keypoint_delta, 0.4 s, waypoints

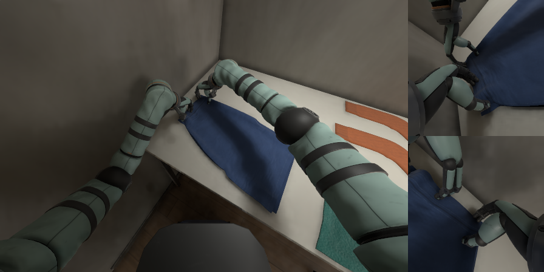R -3 457 498, 0 100 0, -76 0 65, 47, tips 13 10 104, 18 69 105, 3 69 105. L -77 455 401, 0 100 0, -47 0 -88, 48, tips 12 -9 104, 18 -69 105, 3 -69 105. Base. Head 0 42. Camera 1233, 0 84 54, 100 0 0

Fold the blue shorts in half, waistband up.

R501505500503500497496500503t500500500i500500500m500500500 L500504500502499504497500496t500499500i500500500m500500500 B500500500
